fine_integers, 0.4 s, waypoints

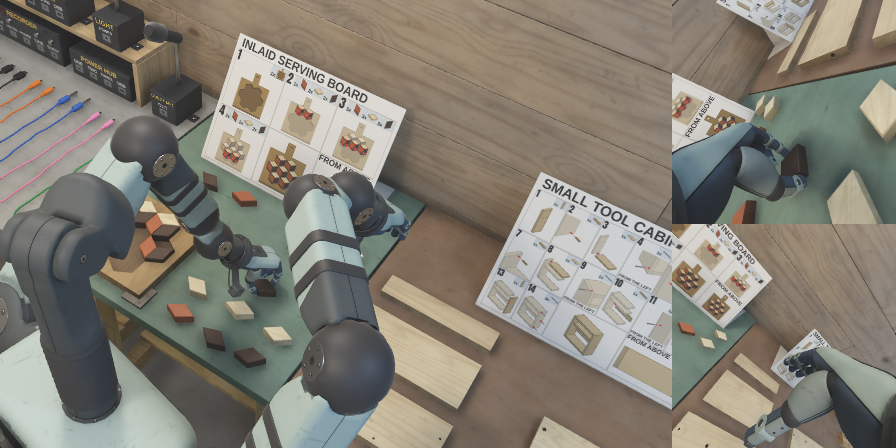R 504 -63 335, 0 0 -100, 100 0 0, 81, tips 13 -10 103, 18 89 104, 3 90 105, -11 90 102. L 502 158 21, 0 -1 -100, -96 27 -1, 16, tips 12 -19 105, 13 -60 105, 5 -36 63, -9 -34 55. Base. Camera -114 -440 1145, 55 40 -73, 67 -73 10
50396,-6253,33466,-22210,-22211,35,8060,1253,-1033,10330,1775,8897,10428,330,8961,10529,-1055,8988,10218,50153,15824,2148,-19001,25013,-110,1643,1239,-1911,10467,1258,-6013,10547,549,-3615,6251,-869,-3356,5491,0,0,0

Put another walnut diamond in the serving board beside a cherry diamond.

50418,-6251,33453,-22214,-22215,23,8060,1251,-1032,10330,1776,8896,10428,329,8961,10529,-1056,8988,10219,50170,15861,3066,-18999,25014,-108,30,1358,-3388,10077,1472,-4564,10139,553,-3619,5786,-869,-3358,5252,0,0,0
